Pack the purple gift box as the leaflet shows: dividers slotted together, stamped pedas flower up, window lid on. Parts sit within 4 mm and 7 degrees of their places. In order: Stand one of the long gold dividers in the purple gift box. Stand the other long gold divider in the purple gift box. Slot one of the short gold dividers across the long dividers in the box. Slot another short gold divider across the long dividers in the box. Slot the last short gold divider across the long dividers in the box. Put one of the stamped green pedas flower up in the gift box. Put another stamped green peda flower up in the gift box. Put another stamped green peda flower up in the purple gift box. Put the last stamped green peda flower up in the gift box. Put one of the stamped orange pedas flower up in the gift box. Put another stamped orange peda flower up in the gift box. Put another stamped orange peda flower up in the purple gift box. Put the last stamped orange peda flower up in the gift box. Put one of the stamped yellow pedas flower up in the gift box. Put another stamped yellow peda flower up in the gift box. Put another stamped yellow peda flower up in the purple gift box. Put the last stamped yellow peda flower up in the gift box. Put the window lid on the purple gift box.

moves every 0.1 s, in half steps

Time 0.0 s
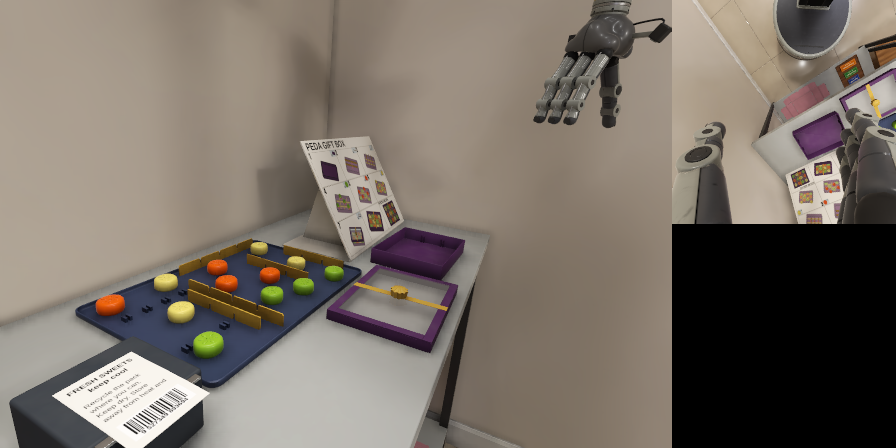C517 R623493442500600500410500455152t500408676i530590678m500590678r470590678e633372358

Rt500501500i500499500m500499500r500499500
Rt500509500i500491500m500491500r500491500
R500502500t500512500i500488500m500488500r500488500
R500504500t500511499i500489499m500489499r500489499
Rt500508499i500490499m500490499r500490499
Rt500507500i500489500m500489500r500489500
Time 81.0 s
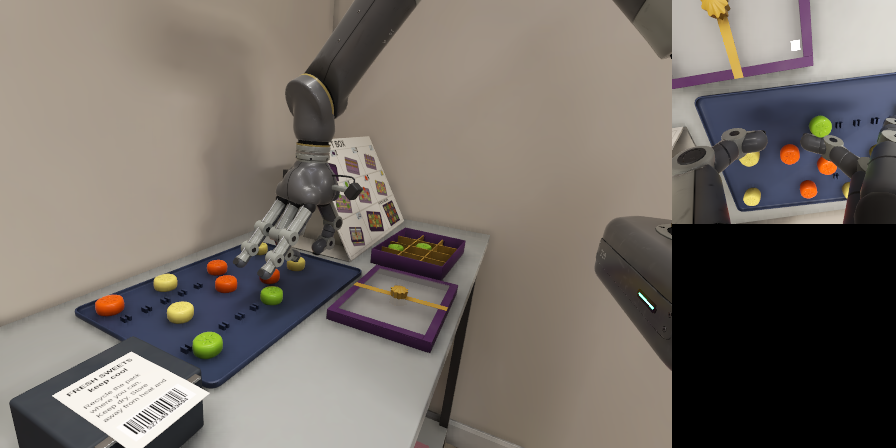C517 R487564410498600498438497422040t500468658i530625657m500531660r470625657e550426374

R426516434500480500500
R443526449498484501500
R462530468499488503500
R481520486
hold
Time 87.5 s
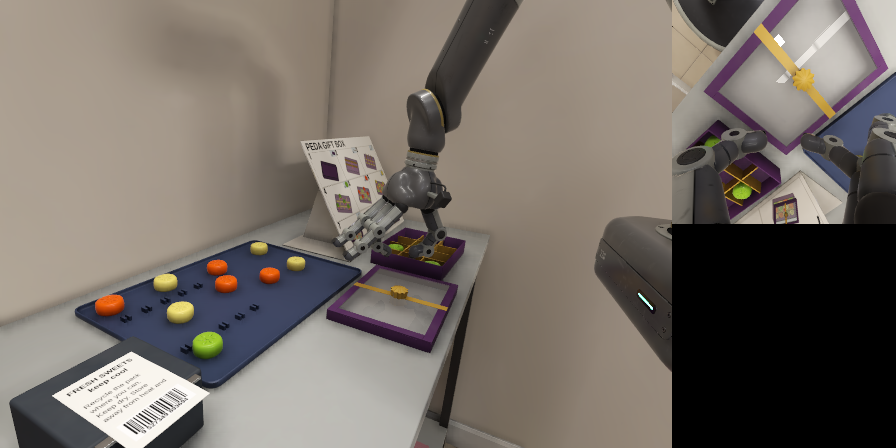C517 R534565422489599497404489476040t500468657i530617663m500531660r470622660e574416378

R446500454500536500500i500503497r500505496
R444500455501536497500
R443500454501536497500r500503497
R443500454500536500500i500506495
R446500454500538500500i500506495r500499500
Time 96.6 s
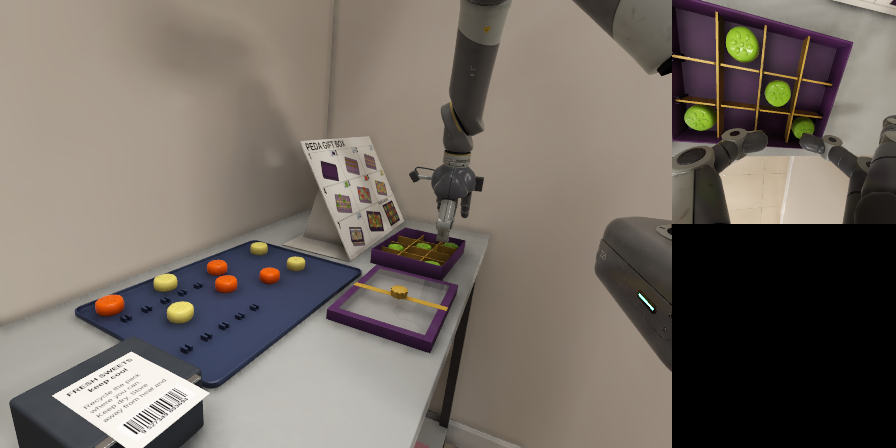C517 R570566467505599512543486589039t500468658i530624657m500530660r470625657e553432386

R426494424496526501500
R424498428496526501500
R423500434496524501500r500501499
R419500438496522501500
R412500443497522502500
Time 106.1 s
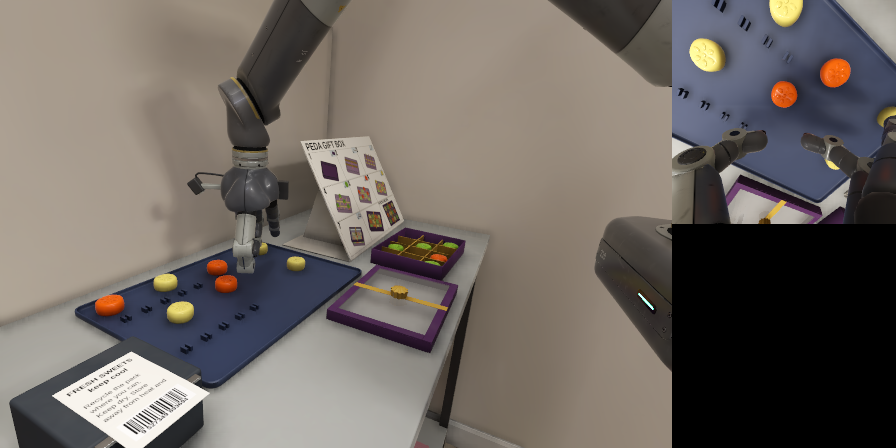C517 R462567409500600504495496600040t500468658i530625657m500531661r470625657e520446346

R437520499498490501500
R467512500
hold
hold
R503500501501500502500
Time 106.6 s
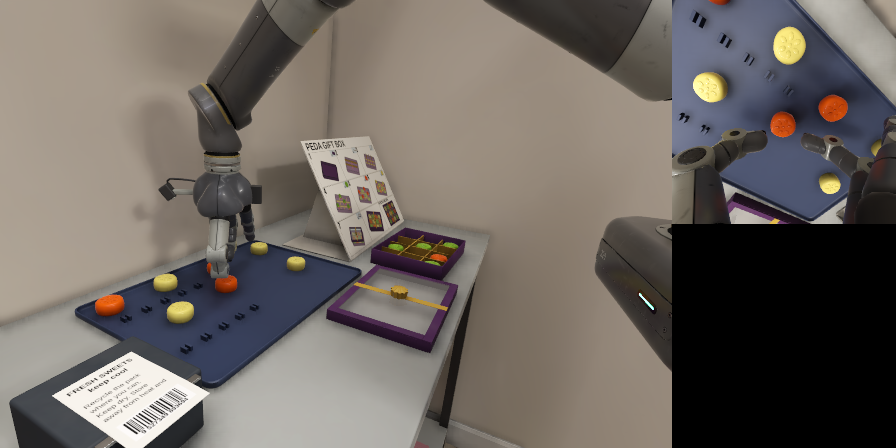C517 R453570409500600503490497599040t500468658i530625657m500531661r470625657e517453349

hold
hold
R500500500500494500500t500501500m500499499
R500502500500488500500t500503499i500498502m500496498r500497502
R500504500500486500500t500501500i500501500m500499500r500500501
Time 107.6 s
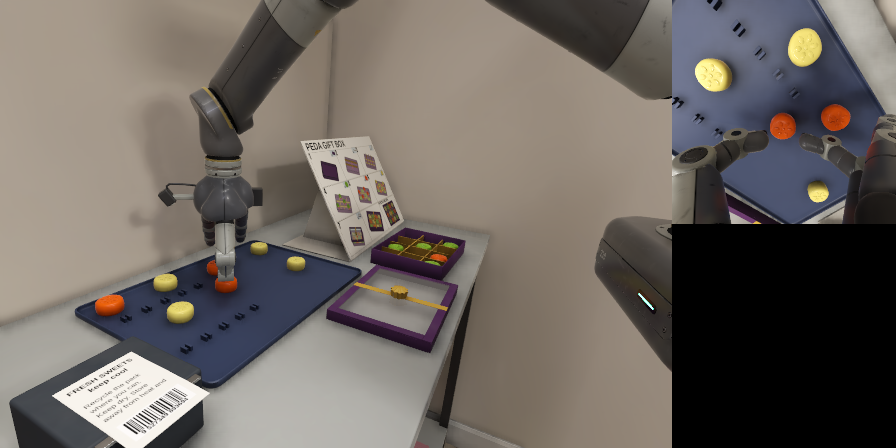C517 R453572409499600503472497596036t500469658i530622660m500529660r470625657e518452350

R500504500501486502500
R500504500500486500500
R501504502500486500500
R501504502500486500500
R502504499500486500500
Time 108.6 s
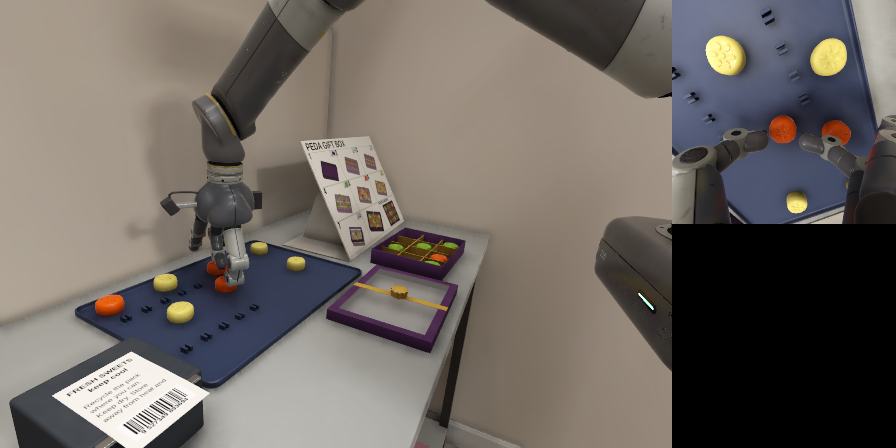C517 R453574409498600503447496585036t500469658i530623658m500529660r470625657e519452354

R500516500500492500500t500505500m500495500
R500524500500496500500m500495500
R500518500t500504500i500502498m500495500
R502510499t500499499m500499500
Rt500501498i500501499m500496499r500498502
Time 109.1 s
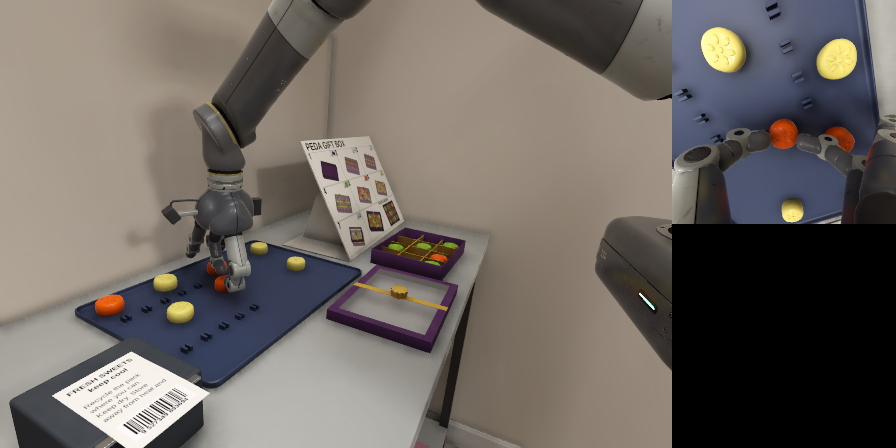C517 R453577409497600504444496582030t500472659i530622659m500525660r470625657e518453355

Rt500502497i500497502m500495498r500494505
Ri500495504m500496500r500492507
Ri500495504r500492506
R503500498i500498502r500493506
R504476499i500499501r500494504
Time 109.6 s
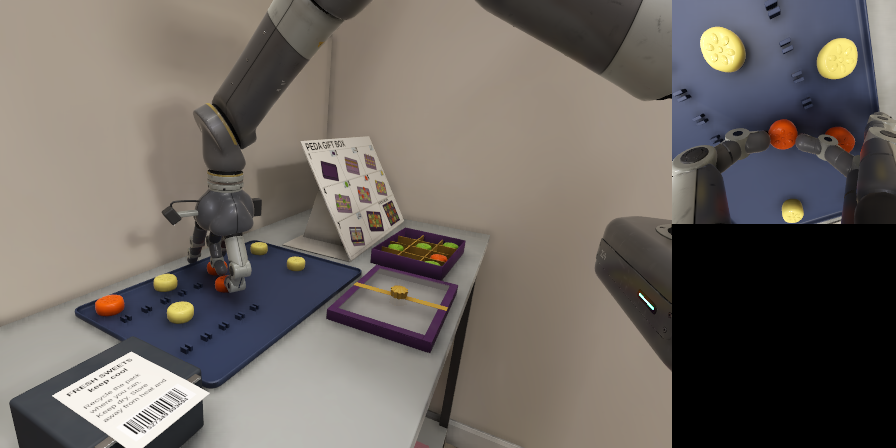C517 R453577409497600504444496582030t500471658i530613667m500524659r470615665e518453354

R510448501r500494504
R532424505500498500500t500502500m500497499
R557418510500496500500r500496502
R579432515499494498500t500504501i500511490m500496501r500515489
R595454517499494498500t500504501e553436496
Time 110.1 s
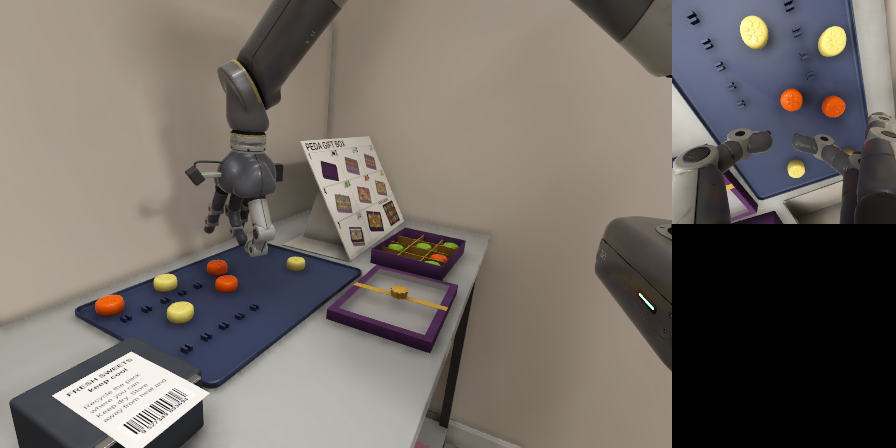C517 R465559411497600504441495581022t500474657i530614666m500519659r470612667e528437353

R600474518499494498500t500505500m500496501
R564488510t500504500m500495500
R522498505t500504500m500495500
Rt500504500m500495500
Rt500504500m500495500
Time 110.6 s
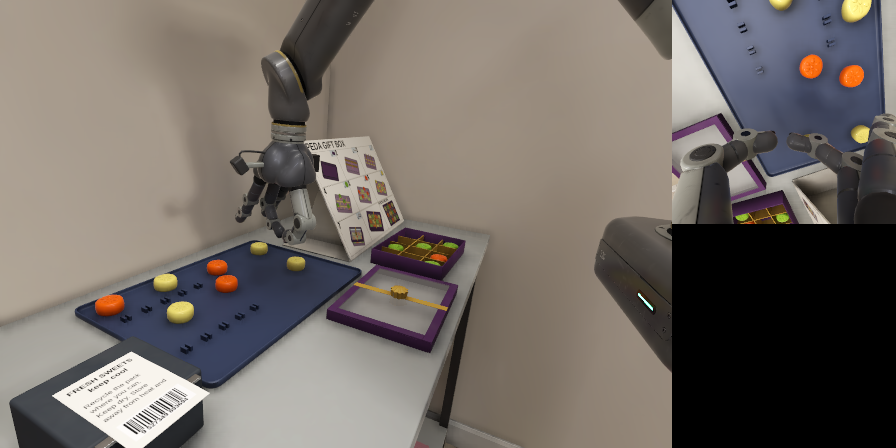C517 R478556413497600503439496579009t500480658i530619662m500513660r470623658e536429353

Rt500504500m500495500
Rt500504500m500495500
R497502499t500499500m500507500
R483508497t500489500m500517500
R465514494t500485500m500520500
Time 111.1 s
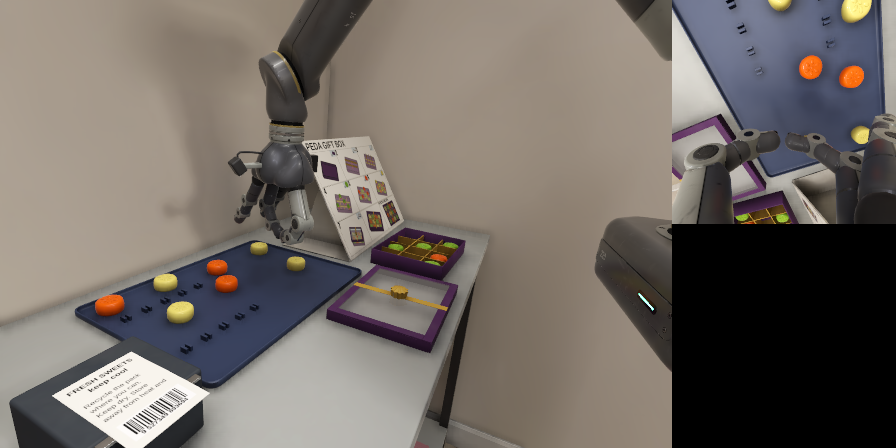C517 R477557413497600503439496579010t500481658i530619662m500515660r470623658e534431353

R444524491500502500500
R430532488500504500500
R425538487
R427538488500502500500
R443534490
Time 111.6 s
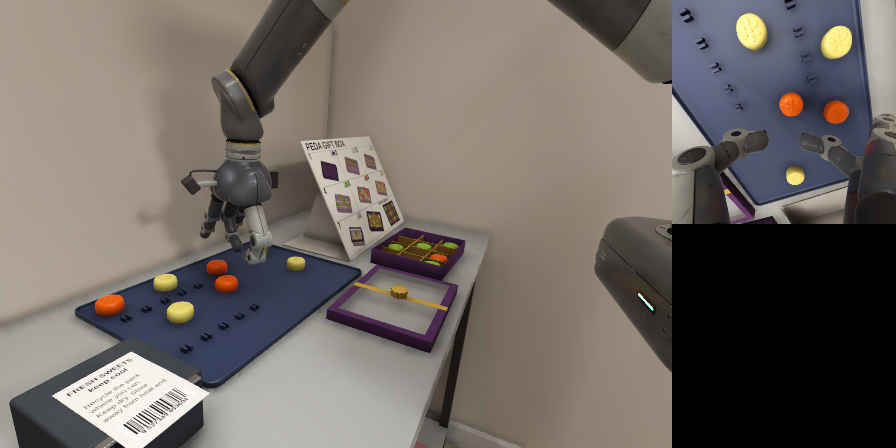C517 R459566410499600503441497581036t500469658i530619662m500529660r470623658e523444353

R461530492499502503500t500498500m500502500
R481518496
hold
R500500500501500502500
hold
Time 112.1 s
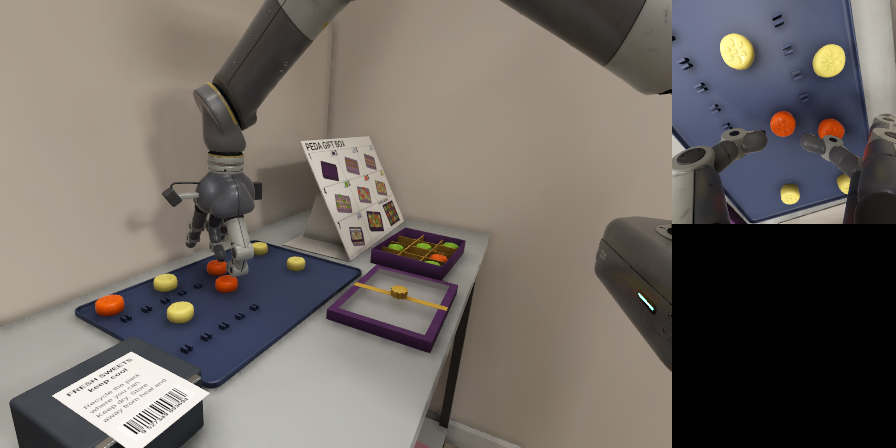C517 R454570409498600503442497581040t500467658i530619662m500530660r470623658e520449354

hold
hold
R501516502500504500500t500502500m500498500r500501499
R500532500500506500500t500504499i500503497m500495498r500498501
R498538501500504500500t500506500i500506495m500495500r500501499
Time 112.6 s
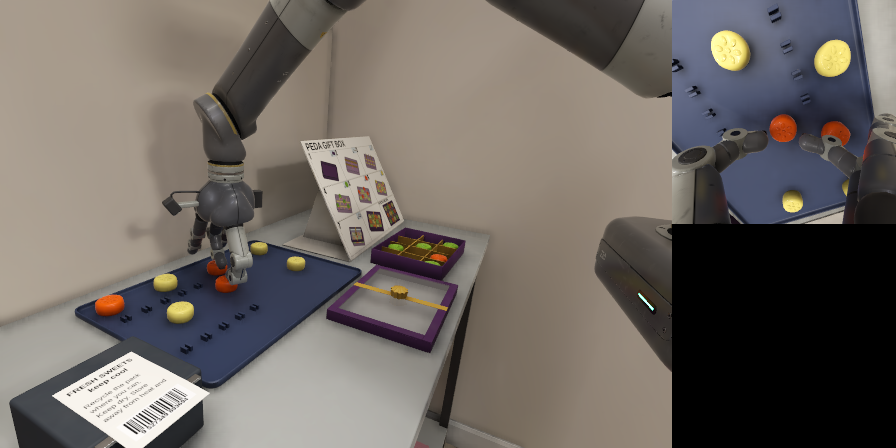C517 R453575409498600503444497583035t500469657i530618663m500528659r470620661e519451354

R500530500m500495500
R502518499m500496501
R500506500t500497500m500499500r500504496
R500502500t500499499i500500499m500497499r500502498
Rt500501499i500496503m500495498r500498501
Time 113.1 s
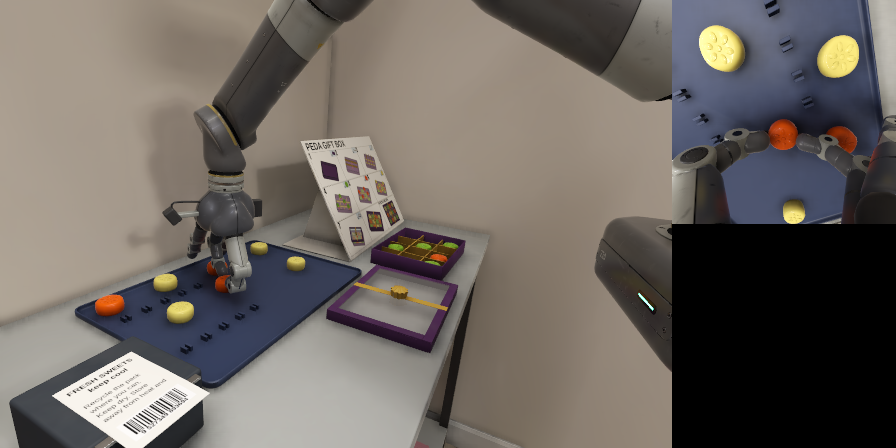C517 R453578409498600503444496583031t500471657i530623658m500525660r470621661e518454355

Ri500493506r500496503
Rt500503499i500492506r500496503
R500496500i500492506r500498502
R503472501i500492506r500499500
R511442502i500492505
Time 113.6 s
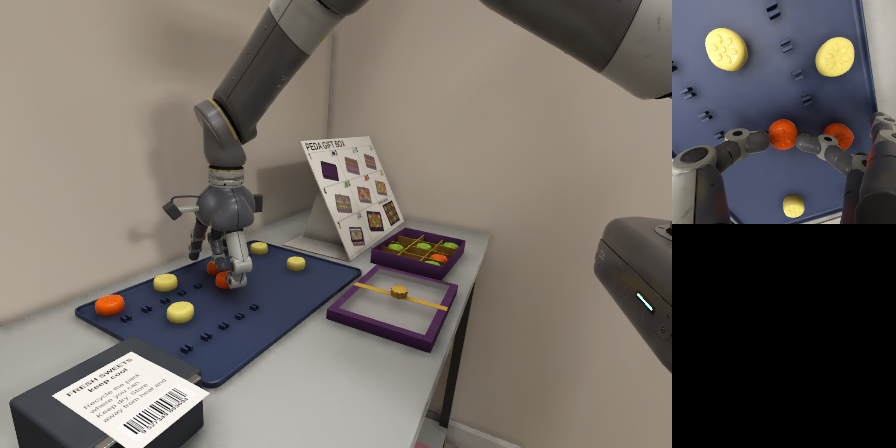C517 R454574409498600503444497583030t500471658i530612667m500524660r470612667e519452355

R532422505i500492505r500499500
R556420509500496500500i500495503r500495503
R579434515500494500500m500497499r500494504
R595454517499494498500i500501500r500496503
R603472518499492498500i500502499r500499500
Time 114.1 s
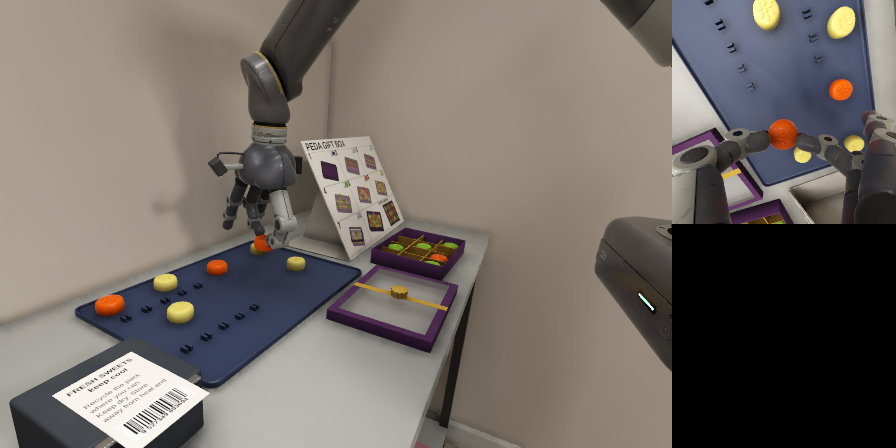C517 R473557413497600503441496581030t500471658i530607670m500525660r470607670e532433353

R606486519501492497500r500501499e550452503
R609494520501494497500t500502500i500501499r500502499e547460505
R608498522499494498500i500501499r500502499e547464512
R609500527499492498500i500502499
R606502531498490497500t500502499r500501499
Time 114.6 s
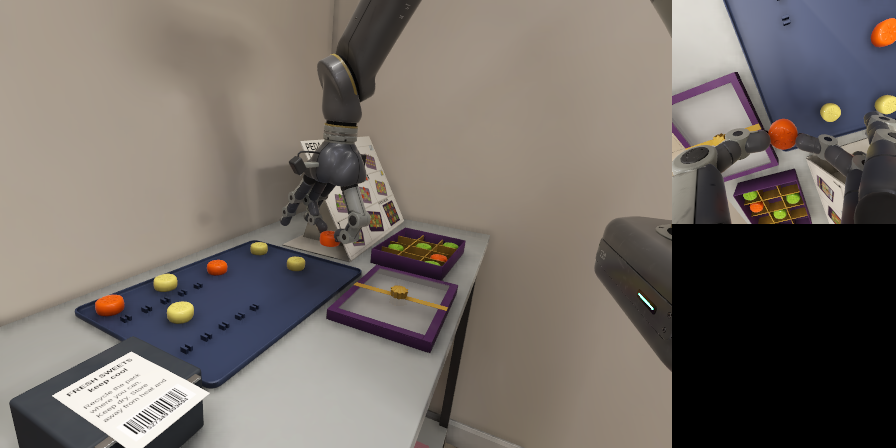C517 R503555419497600503435496576030t500471658i530609669m500524660r470609669e546421356

R601500534498490497500
R600500542499492498500
R596500552500492500500i500501499
R592500559501490497500
R587502567501490497500
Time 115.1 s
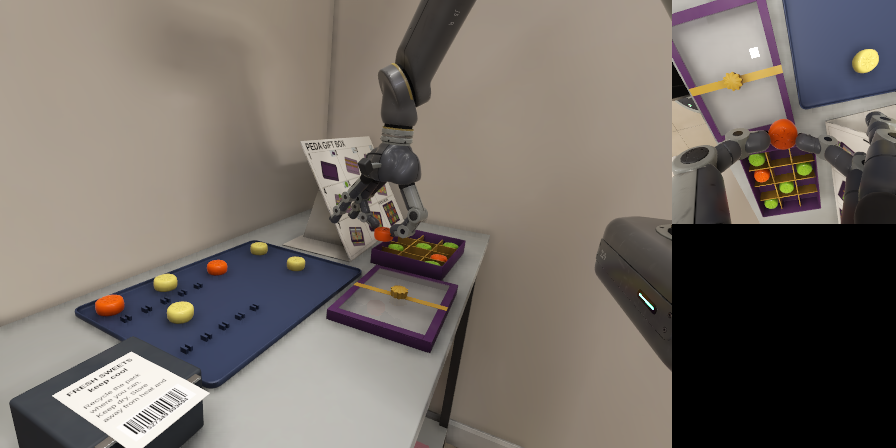C517 R530555432498600502428497569030t500471658i530611668m500524660r470610668e558417365

R579506573499490498500
R574520573499488498500
R566536567502490499500
R544550545502494499500
R522552522
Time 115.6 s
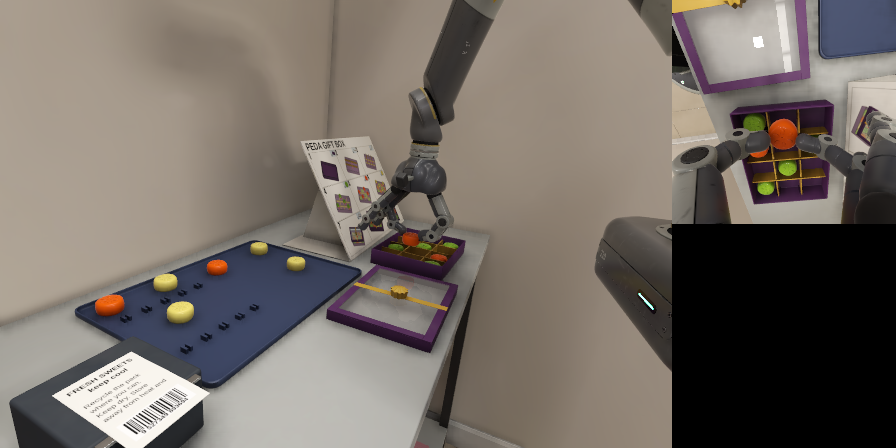C517 R547565448498600501422498563030t500471658i530611668m500524660r470610668e561422380

R507532507
R503510501
hold
hold
hold
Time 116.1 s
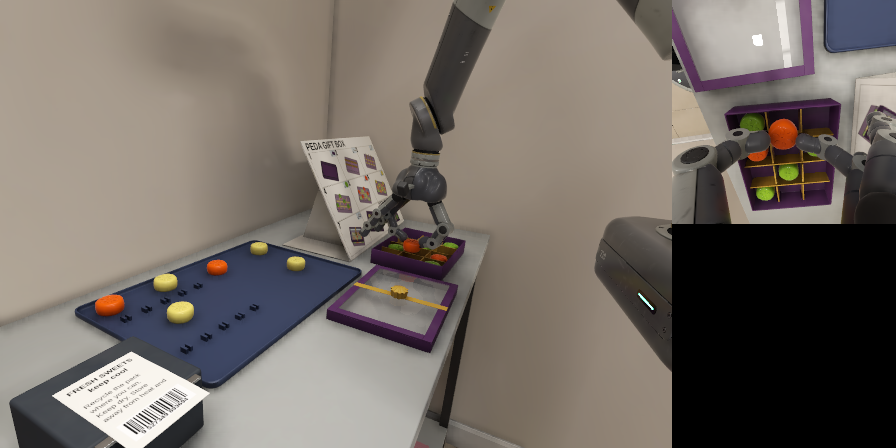C517 R547567449498600502422498563030t500471658i530611668m500524660r470610668e561425383

hold
R500514500
R499532503498498501500
R499536503
R501530502m500498499
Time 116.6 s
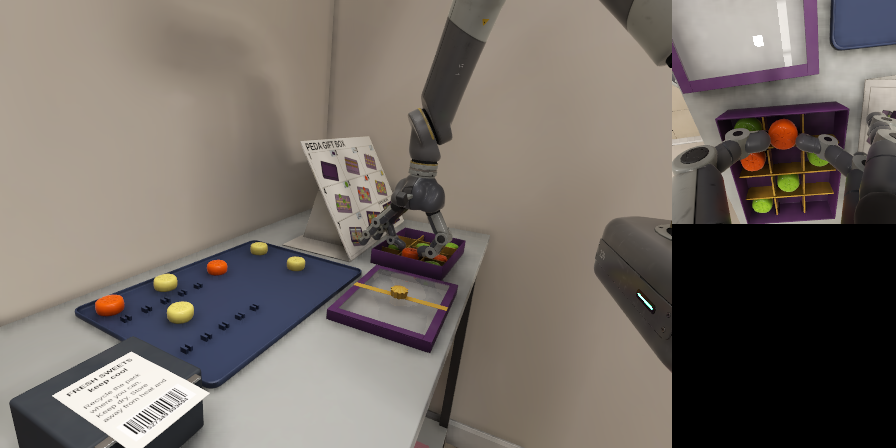C517 R547574449498600501422498562030t500471658i530611668m500525660r470610668e560428386

R500516500t500501500m500499500
R500506500t500499500m500501500
R500502500t500497500m500502500
hold
Rt500499500i500506496m500502500r500506496
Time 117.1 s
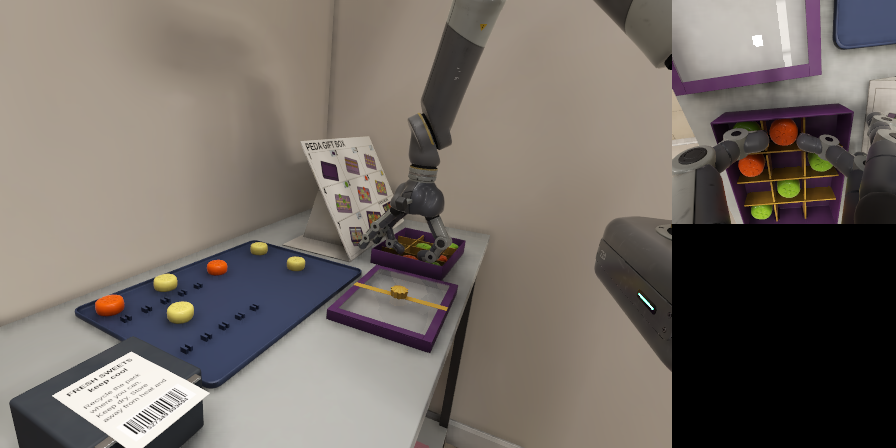C517 R547575449498600501422498562034t500469658i530611668m500526660r470610668e559429388

Ri500510493m500502500r500510493
R502494499i500510492r500511492
R502472489500504500500i500507494r500508493
R503450476500508500500t500498500i500504496m500503500r500505495
R507446445500514500500r500503497
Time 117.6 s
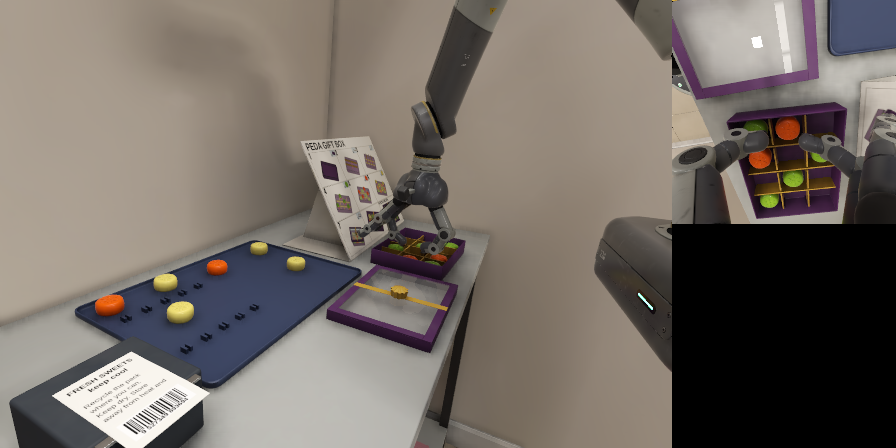C517 R548568445498600502424497566037t500469658i530620662m500529660r470623658e561425383

R512458416500522500500r500503498e513450425
R513476400500528500500
R505492399500530500500
R474500409499532498500
R440500427499532498500
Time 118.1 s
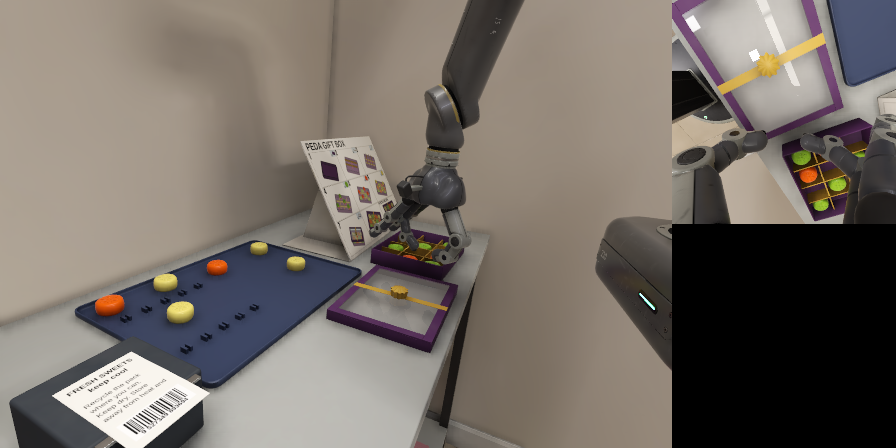C517 R546563420498600503446496584039t500468658i530620661m500530660r470625657e563414364

R412500450499528498500
R399500473499522498500
R394500491498518501500
R392502499498516501500
R393500505500514500500
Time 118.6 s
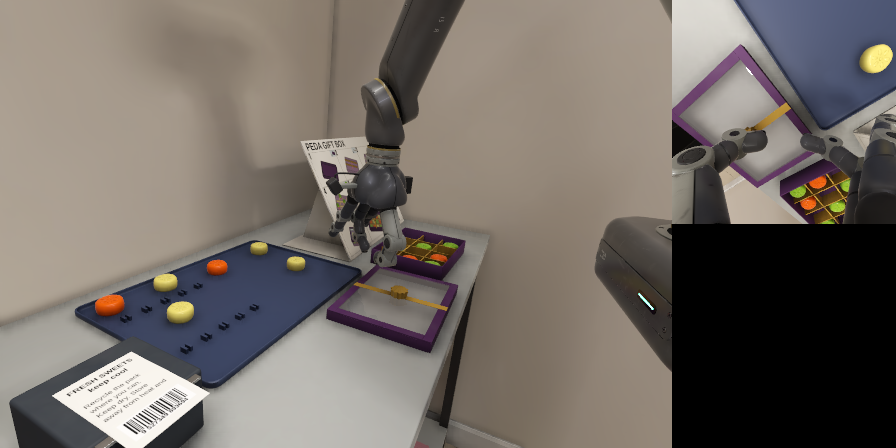C517 R517563415499600503464497593039t500468658i530620661m500530660r470625657e549419355

R394500510500512500500
R396500513501512502500
R396500516501512502500e447546492
R395500519501510502500e446550495
R394500517499510503500e451552501
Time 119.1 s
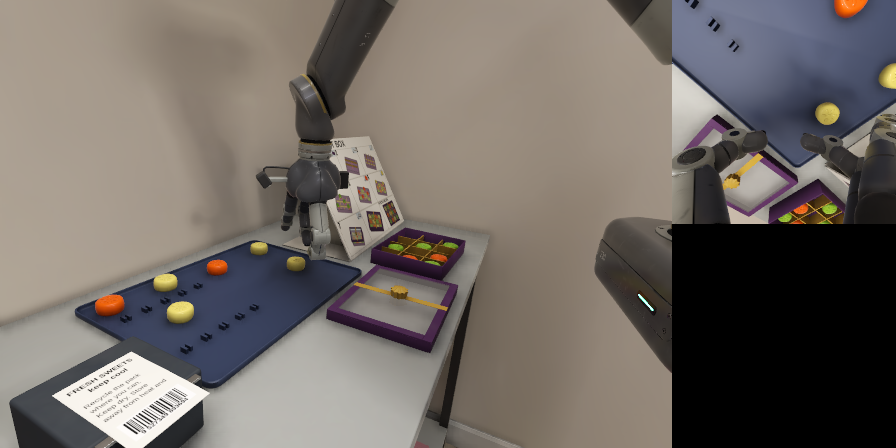C517 R488563419500600503474497597039t500468658i530620661m500530660r470625657e533432353

R396500516499510503500
R397500518501510502500
R395502519501510502500
R395504519501512502500
R397510518501512502500
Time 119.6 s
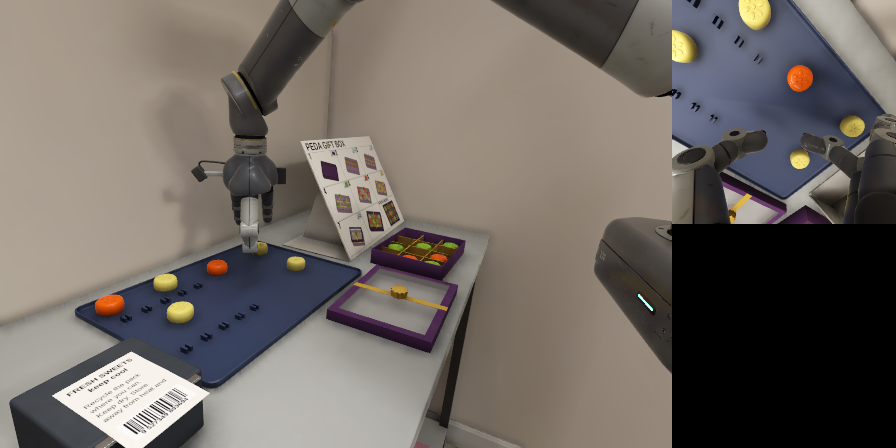C517 R459564424501600503485497599039t500468658i530620661m500530660r470625657e520450356

R401516517501510502500
R423526515501506504500
R452532510501504504500
R477520505
hold
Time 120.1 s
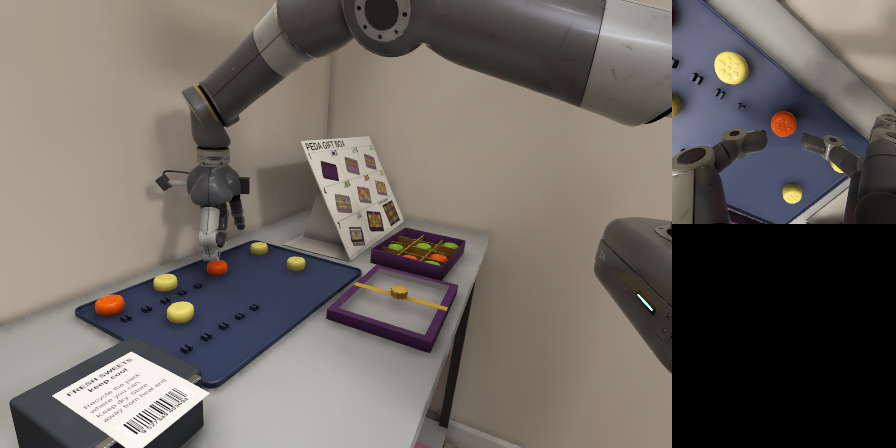C517 R444570427500600503490497599039t500468658i530620661m500530660r470625657e514468363

R501498502501500502500
hold
R501502502t500502500m500499500
R500510500500496500500t500501500m500498500
R500518500500492500500t500501500
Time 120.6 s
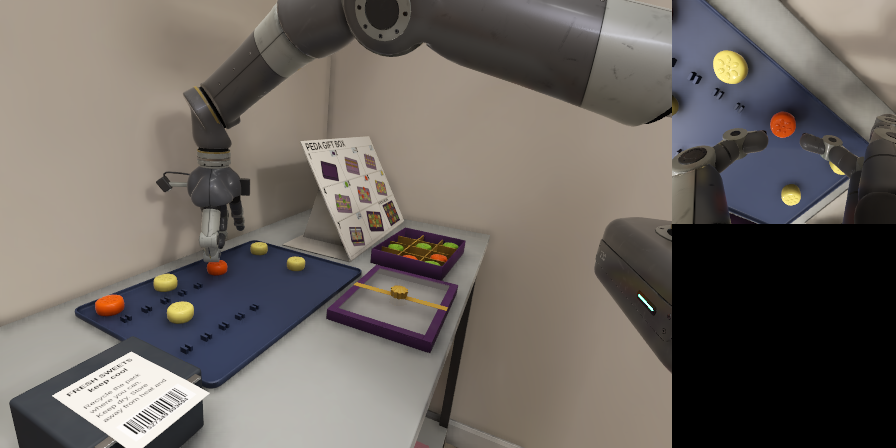C517 R444571427500600503488497599037t500469658i530620661m500529660r470625657e514468363

R500524500500490500500
R501528502500492500500t500504500m500496500
R501526502t500505500m500495500
R500522500501498502500m500495500
R500512500t500503500m500495500
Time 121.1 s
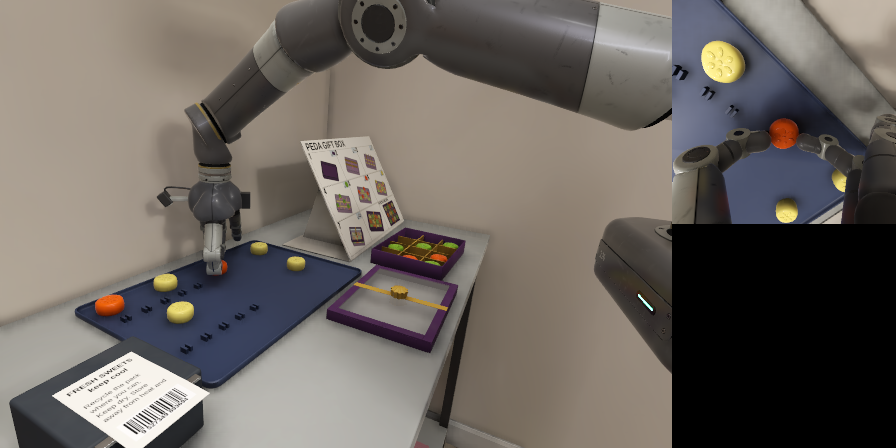C517 R444578427499600504483496598030t500472658i530620661m500525660r470625657e513471364

R500506500t500499499m500498499
Rt500501499i500503497m500495498r500498502
Rt500502498i500498502m500494497r500493506
Ri500494505r500491508
Rt500503499i500493505m500494498r500491507
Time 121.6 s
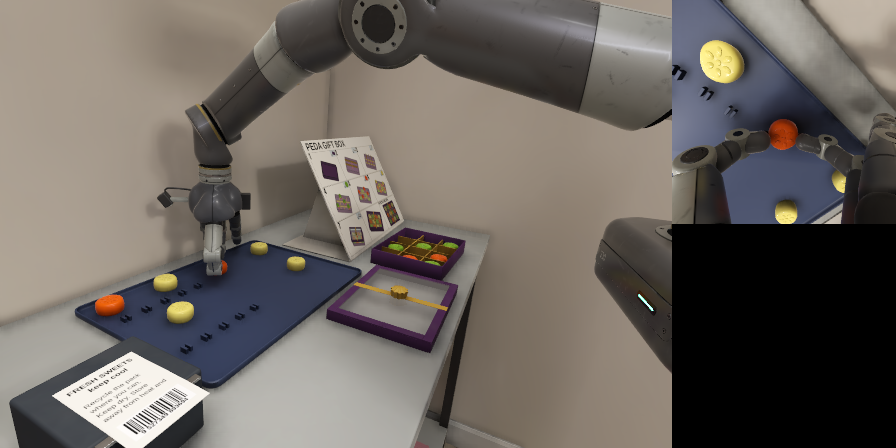C517 R444578427499600504483496598030t500472657i530616665m500524660r470618663e513471364

R500496500i500493505r500492506
R500472500m500495499r500492505
R500442500t500502500i500496502m500496499r500493505
R503414498i500498501r500495503
R509400499r500496502
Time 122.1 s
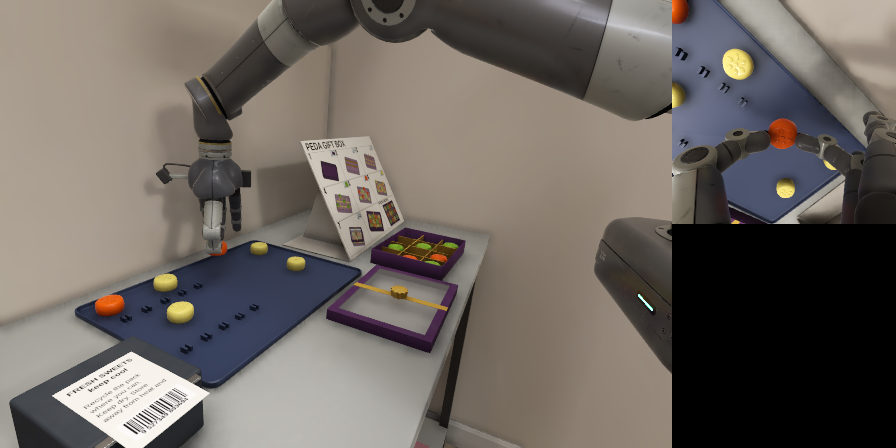C517 R444564427498600504483496598029t500471658i530608670m500524660r470607670e515465362

R519396500t500502499i500498501m500497499r500500499
R533402500499502498500i500498501r500500499
R554412498i500499500m500498499r500502499e530430473
R571424499499502498500i500502499
R587442498499504498500r500502499
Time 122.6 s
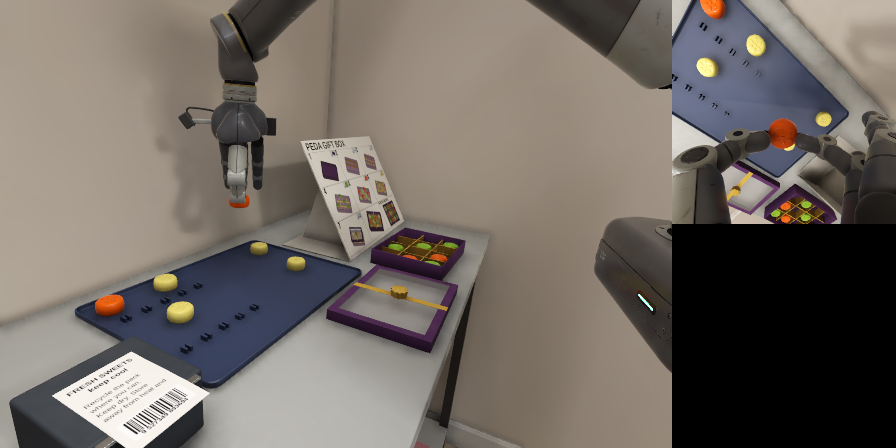C517 R458540427498600504485496599029t500471658i530608670m500524660r470608669e524445356

R599460497501504497500i500502499
R603478497499504496500i500501499r500501499
R605490496498504497500
R606498497499506498500
R609498498499506498500
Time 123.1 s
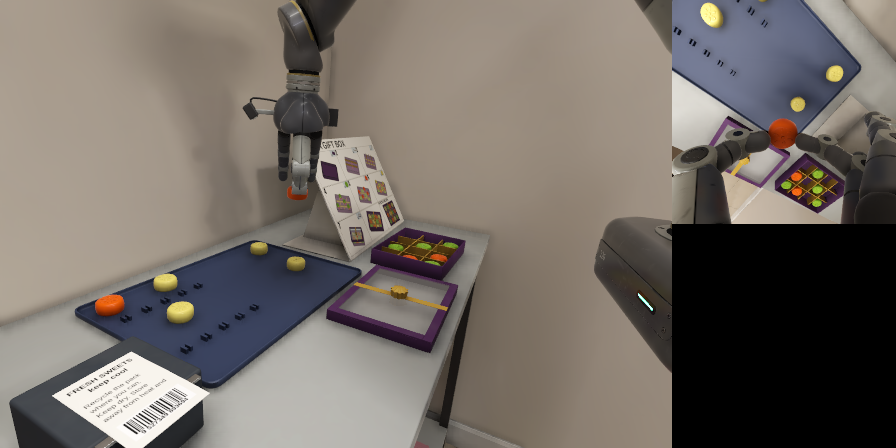C517 R487536426498600504489496599029t500471658i530609668m500524660r470609668e538426350

R608500496499504498500
R607500499499504498500
R606500502501504497500
R606500502501506497500
R604500506499506498500
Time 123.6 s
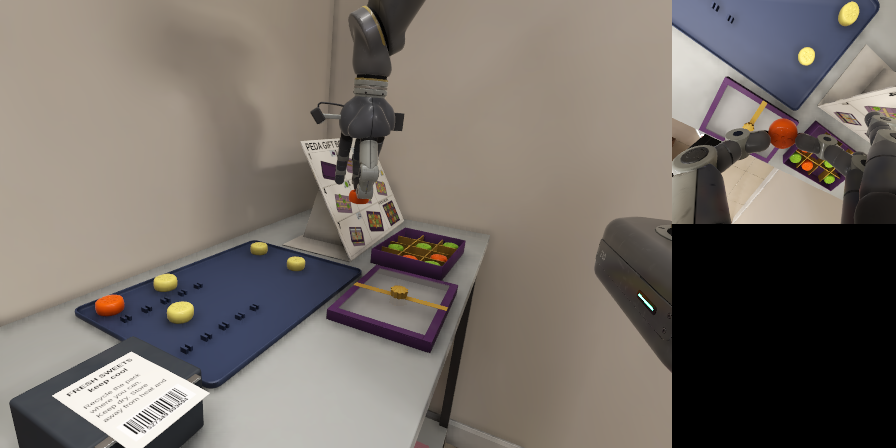C517 R516536425499600504494496600029t500471658i530609668m500524660r470609668e554415348

R606500512499506498500
R605500522499506498500e536484507
R601500529499506498500
R594500541499508498500
R587500555499510498500
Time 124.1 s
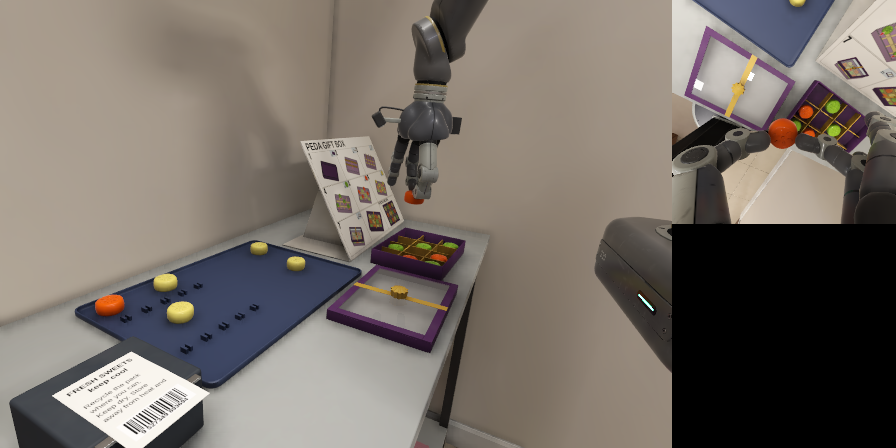C517 R544536433499600503500497600029t500471658i530609668m500524660r470609668e565410352

R567500576499510498500
R544500593499510498500
R518502601499510498500
R502506604502510499500
R492520601503508501500
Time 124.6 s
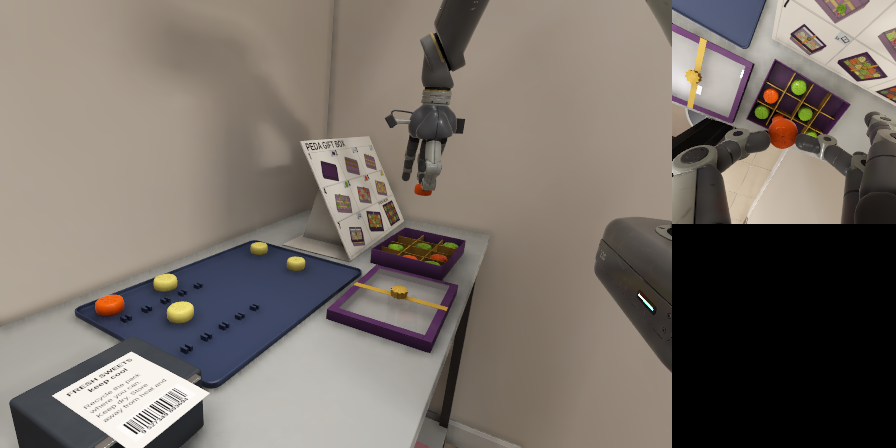C517 R552537460500600502510498600029t500471658i530609668m500524660r470609668e557419369

R492536596503508501500
R493558584501508502500
R493576567501506502500
R495590547503504501500
R494596528
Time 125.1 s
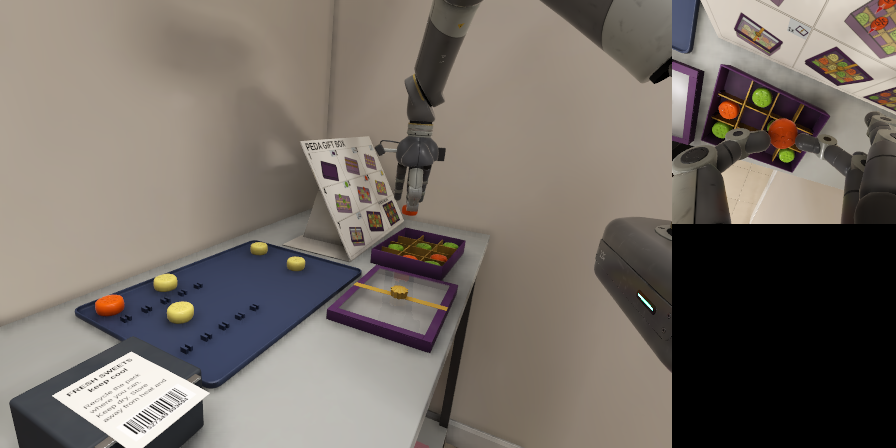C517 R551556478501600501515499599029t500471658i530609668m500524660r470609668e550437390

R496582512
R498560504
R499530498
R499510498
hold
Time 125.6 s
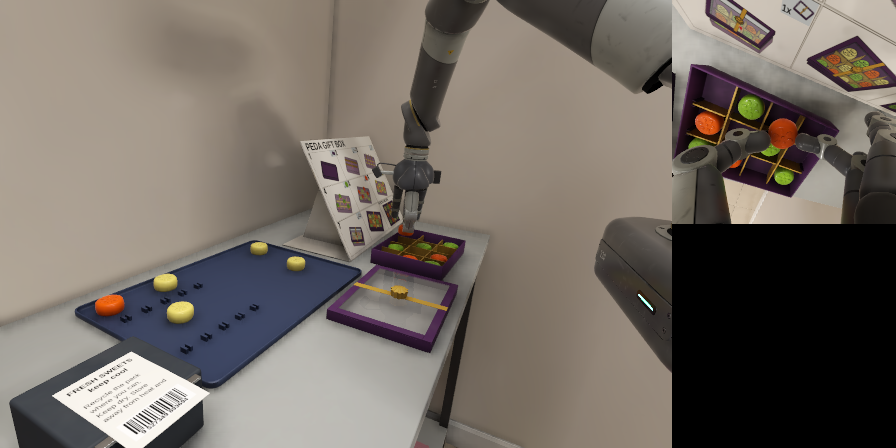C517 R550567479500600502515498599029t500471658i530609668m500524660r470609668e548444395

hold
R499506498500504500500e491506497
R501514497502508499500
R501522497503508501500
R501526497501506502500
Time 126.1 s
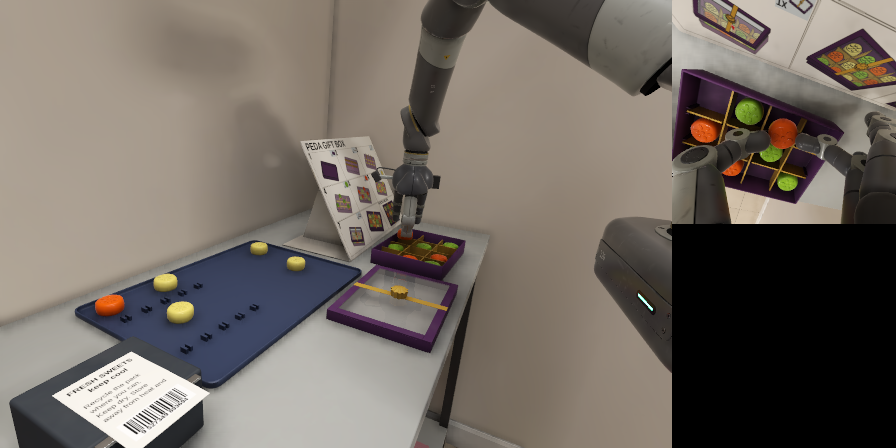C517 R550571479500600503520497598029t500471658i530609668m500524660r470609668e546446395

R502526499
R499522498i500501500r500501500
R499512498t500501500i500501500m500499500
R500506500t500499500i500499500m500501500r500499500
R501502502t500497500m500502500r500499500
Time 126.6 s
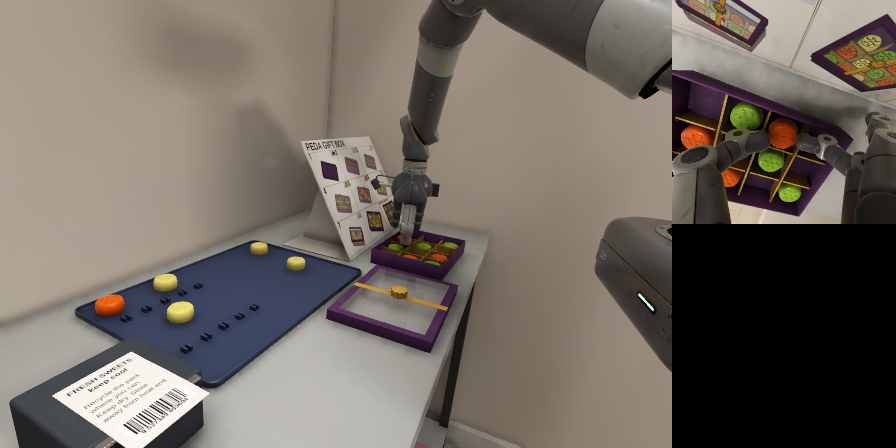C517 R550575479500600503521497598030t500471658i530609669m500524660r470609669e546449396

Rm500503500
Rt500499500i500508495m500503500r500507495
Ri500510493r500510493
R501496497i500511492r500512491
R499478484500494500500i500508493r500508494
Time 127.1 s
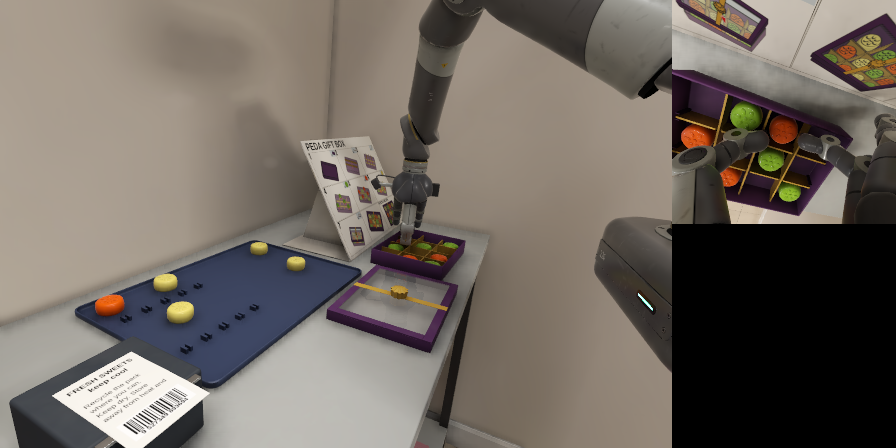C517 R550575478500600503520497598035t500470658i530619661m500527660r470619661e546448396

R495460467500484500500t500498500i500506495m500503500r500506495
R493460445500474500500i500504497r500504497
R489474428499468498500
R490486423499464498500
R489492421500462500500
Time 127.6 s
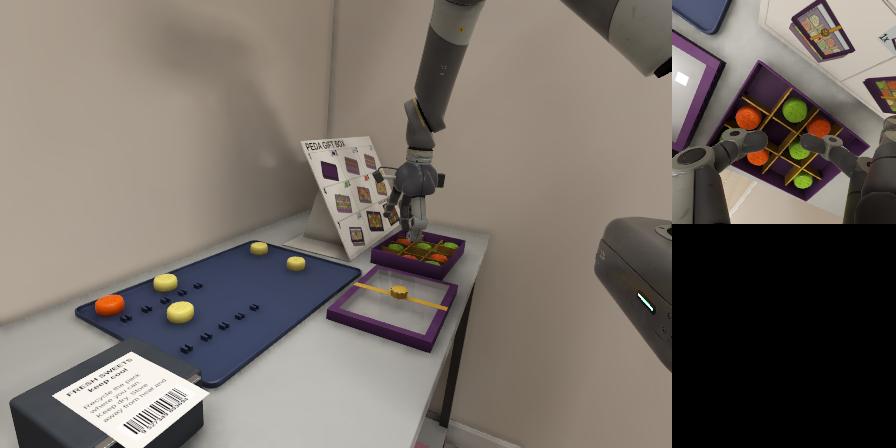C517 R548567461499600504492496600039t500468658i530624657m500530660r470625657e549434385

R490496423500464500500
R490500423499464498500
R490500423499464498500
R489500421500464500500
R488500424500464500500
